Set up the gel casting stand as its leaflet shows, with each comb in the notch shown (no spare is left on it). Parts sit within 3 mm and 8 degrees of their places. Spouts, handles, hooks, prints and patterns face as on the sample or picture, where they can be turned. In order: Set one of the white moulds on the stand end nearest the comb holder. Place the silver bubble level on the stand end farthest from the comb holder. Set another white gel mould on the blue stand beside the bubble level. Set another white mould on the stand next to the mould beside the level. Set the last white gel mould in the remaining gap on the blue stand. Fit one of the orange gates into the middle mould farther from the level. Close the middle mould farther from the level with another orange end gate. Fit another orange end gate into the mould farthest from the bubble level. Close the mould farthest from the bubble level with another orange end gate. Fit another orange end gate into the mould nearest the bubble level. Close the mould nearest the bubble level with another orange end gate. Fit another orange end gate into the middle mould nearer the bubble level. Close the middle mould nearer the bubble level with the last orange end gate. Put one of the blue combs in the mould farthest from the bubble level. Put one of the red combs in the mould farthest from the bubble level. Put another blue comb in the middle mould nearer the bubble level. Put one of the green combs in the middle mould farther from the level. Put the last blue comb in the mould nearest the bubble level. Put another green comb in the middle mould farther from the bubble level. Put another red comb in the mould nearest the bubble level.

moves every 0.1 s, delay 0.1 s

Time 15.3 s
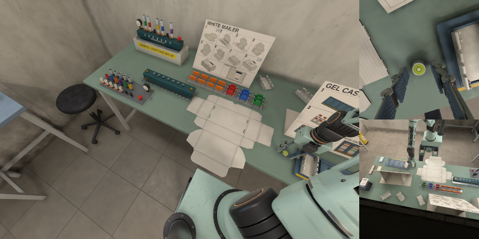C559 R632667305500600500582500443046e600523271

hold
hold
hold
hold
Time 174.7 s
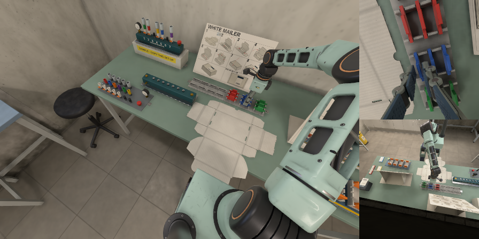C559 R600662380500600500550500587016e595548305

hold
hold
hold
hold
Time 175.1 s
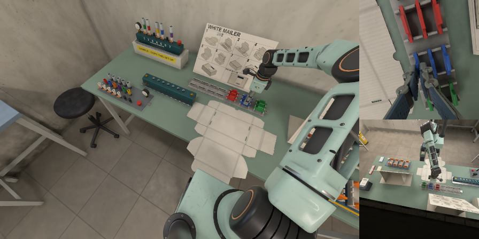C559 R600662380501600500550500587005e594547305

hold
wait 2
R500490499
R500479499
R502468495
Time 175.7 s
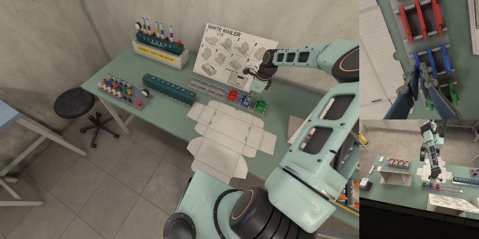C559 R600661380501600500550500587005e594546304

R506464488
R513472474500500501500
R519483461
R523493454e513479464
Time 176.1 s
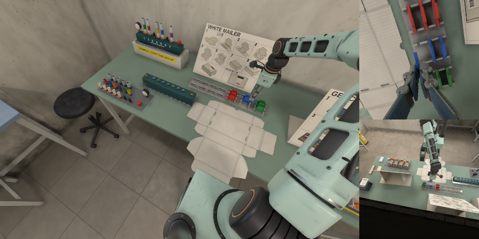C559 R603647374501600500550499587005e594536297

R524498453e512482465
R523500453e509484467
R522500453499501500500
R522500453
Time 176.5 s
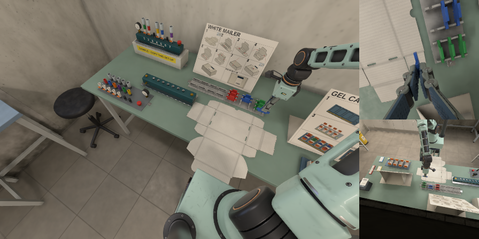C559 R613646353500600501550499587005e599528281

R523499453
R523499454500501501500
R523500453
R523500453
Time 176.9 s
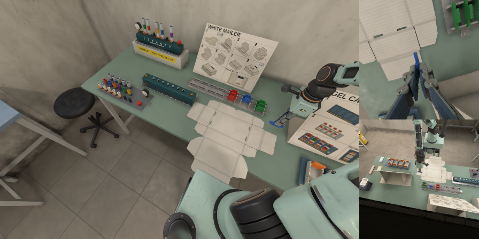C559 R623645333500600501551499586005e600522267

R523500454
R523500453
R523500452499501500500
R523500453
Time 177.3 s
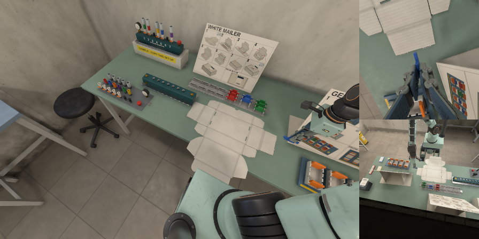C559 R633646312500600501551499586005e600518254

R522500454
R523500453e501499471
R522501454
R522506456500501500500
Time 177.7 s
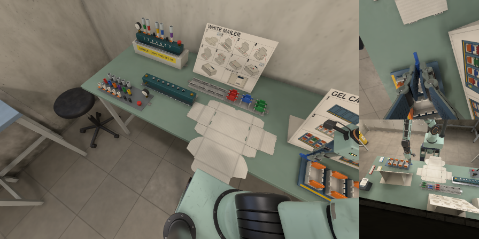C559 R644646289500600500552500585005e600517239

R520511459
R514518472
R507520486
R502514496
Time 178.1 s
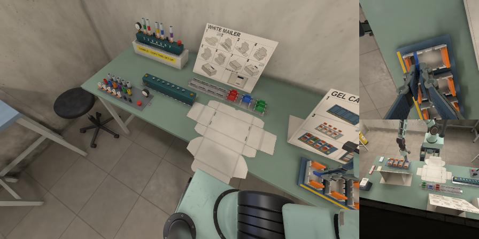C559 R651650274499600501553500585005e603520233

hold
hold
hold
R500504500
